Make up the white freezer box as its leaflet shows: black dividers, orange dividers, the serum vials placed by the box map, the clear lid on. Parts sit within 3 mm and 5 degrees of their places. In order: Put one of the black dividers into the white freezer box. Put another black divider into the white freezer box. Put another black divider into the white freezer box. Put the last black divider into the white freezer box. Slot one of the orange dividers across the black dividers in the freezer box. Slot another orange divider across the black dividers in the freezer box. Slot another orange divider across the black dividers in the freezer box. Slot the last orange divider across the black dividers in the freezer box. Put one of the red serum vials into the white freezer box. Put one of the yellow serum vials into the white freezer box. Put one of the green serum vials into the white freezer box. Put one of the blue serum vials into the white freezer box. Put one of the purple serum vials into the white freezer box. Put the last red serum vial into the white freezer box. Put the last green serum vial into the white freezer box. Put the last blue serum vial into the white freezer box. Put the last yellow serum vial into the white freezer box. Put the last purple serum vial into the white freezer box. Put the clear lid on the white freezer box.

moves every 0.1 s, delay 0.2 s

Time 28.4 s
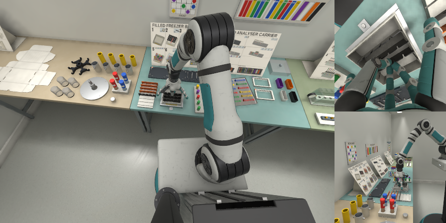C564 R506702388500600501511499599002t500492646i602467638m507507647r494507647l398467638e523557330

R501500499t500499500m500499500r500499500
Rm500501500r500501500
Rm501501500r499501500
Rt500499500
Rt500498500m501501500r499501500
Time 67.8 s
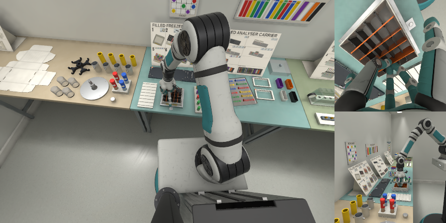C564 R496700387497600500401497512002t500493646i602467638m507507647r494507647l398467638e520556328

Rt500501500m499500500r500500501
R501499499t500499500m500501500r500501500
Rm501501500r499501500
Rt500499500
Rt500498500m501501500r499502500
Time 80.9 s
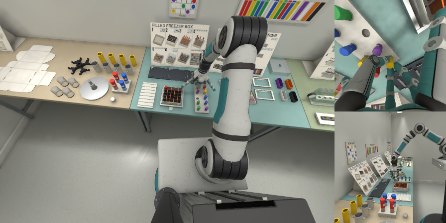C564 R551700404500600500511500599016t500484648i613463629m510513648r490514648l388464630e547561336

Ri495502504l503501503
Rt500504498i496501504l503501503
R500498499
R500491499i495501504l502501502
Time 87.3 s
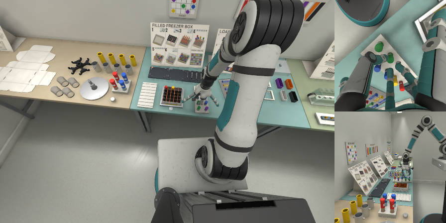C564 R550696370500600500511500599026t500479647i611464631m512517647r488517647l387464629e547545319

hold
hold
hold
R500499499
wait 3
R500505499t500505500m498497500r503497500
R500510499t500506500m497496500r503495500
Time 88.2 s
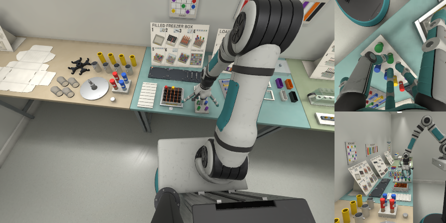C564 R550696370500600500511500599026t500479647i611464631m512517647r488517647l387464629e546545319

R501511500t500506500m497496500r503495500
R501508500t500506500m497495500r504495500
R501504499t500501499m497495500r501499499
Rt500504497i501500499m498498498r503496497l501500501
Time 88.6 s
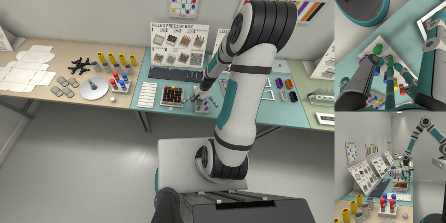C564 R550700370500600500511500599017t500484648i611464631m510514647r490514648l387464629e547547322

Rt500505496i499500501m498498497l504501504
Rt500506497i498501502l505502505
Rt500505498i497501502l506502505
Ri497501502r502496498l504501503
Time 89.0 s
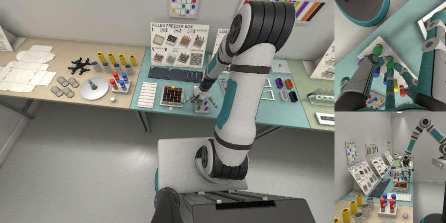C564 R550700370500600500511500599016t500485647i610465632m510513646r491514647l391465632e547548323

R500498499l503501502
R500492499i495501503l504501503
R500484500
R497473503i496501503l504501503
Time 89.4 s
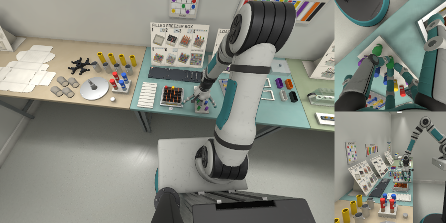C564 R550699370500600500511500599016t500485647i606466635m510513646r490513647l395466635e546547322

R491465507
R480468517
R470477526
R464487531
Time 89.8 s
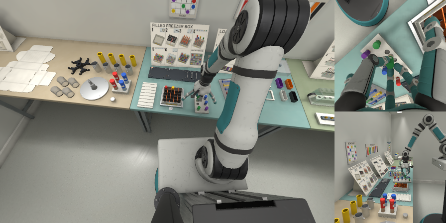C564 R545687375500600500511500599016t500485647i602467637m510513646r490513647l398467638e544541315

R462494532
R463498532
R465501530
R472504525
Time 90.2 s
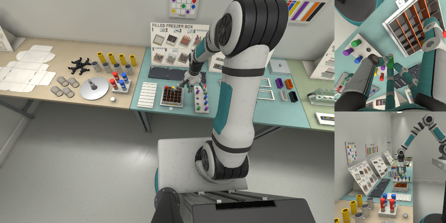C564 R527684390500600500511500599016t500485647i602467638m510513646r490513647l398467638e537545320

R479508518
R489509510
R497509503
hold
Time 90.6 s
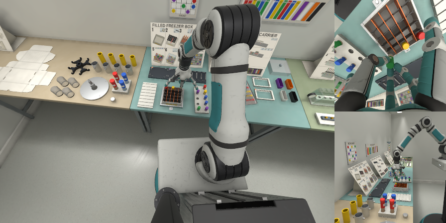C564 R520687396500600500511500599016t500485647i602467638m510513646r490513647l398467638e532551326

R501501498
hold
hold
R501502499499500500500
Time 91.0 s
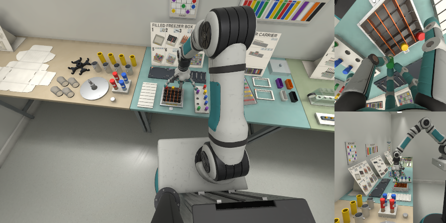C564 R519688396500600500511500599016t500485647i602467638m510513646r490513647l398467638e532552327

R501505499498500499500
R501509499
R500511499
R500514499
